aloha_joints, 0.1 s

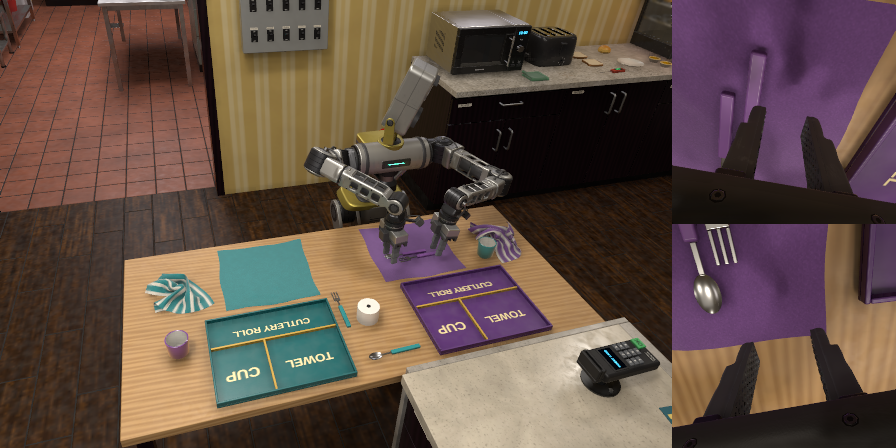R joints 125 30 -125 91 -60 76 -48, 479 -165 75, 0 -1 -100, 100 10 0, 44. L joints 90 21 -80 88 93 -91 -23, 462 19 51, 0 -17 -98, 100 -1 0, 31. Torso joints 290. Base. Camera 1708 -798 1178, -77 27 -58, 30 95 4
[1.565, 0.361, -1.388, 1.540, 1.628, -1.591, -0.397, 0.28, 2.176, 0.528, -2.187, 1.580, -1.045, 1.327, -0.845, 0.40, 0.290, 0.000, 0.000, 0.000]

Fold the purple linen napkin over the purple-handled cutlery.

[1.601, 0.313, -1.439, 1.408, 1.598, -1.669, -0.480, 0.36, 2.129, 0.434, -2.206, 1.520, -1.028, 1.270, -0.755, 0.36, 0.290, 0.000, 0.000, 0.000]
